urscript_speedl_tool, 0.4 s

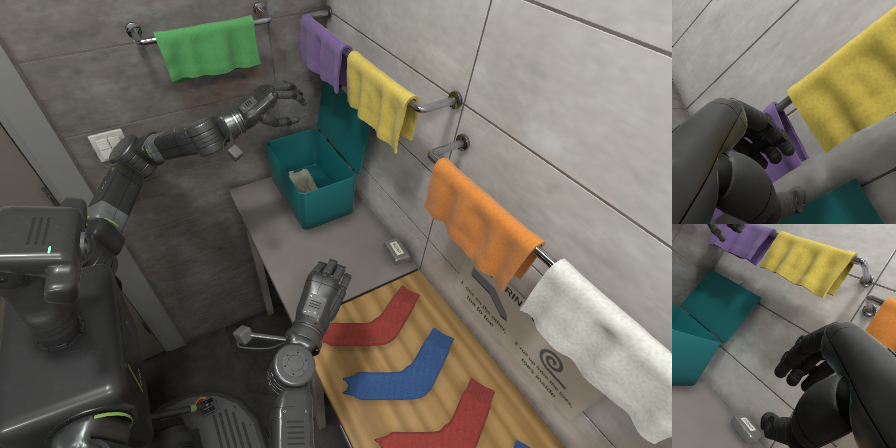R -25 666 460, 18 67 72, 27 -74 62, 35, tips 15 22 124, 21 72 125, 4 72 125, -13 73 122, -28 75 109. L -92 485 832, 77 44 45, -38 90 -22, 31, tips 15 -24 124, 21 -69 125, 4 -70 125, -13 -70 121, -28 -72 109. Base. Camera 1755, 0 73 69, 100 0 0

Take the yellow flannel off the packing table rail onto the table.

speedl(in_tool([0.053, 0.101, -0.055, -0.40, 0.29, -0.24]), a=5) # right
rq_move(161) # right
set_thumb([0.000, 0.000, 0.000]) # right
set_index([0.000, 0.000, 0.000]) # right
set_middle([0.000, 0.000, 0.000]) # right
set_ring([0.000, 0.000, 0.000]) # right
set_little([0.000, 0.000, 0.000]) # right
speedl(in_tool([0.000, 0.000, 0.000, 0.00, 0.00, 0.00]), a=5) # left
rq_move(173) # left
set_thumb([0.000, 0.000, 0.000]) # left
set_index([0.000, 0.000, 0.000]) # left
set_middle([0.000, 0.000, 0.000]) # left
set_ring([0.000, 0.000, 0.000]) # left
set_little([0.000, 0.000, 0.000]) # left
set_base([0.000, 0.000, 0.000])
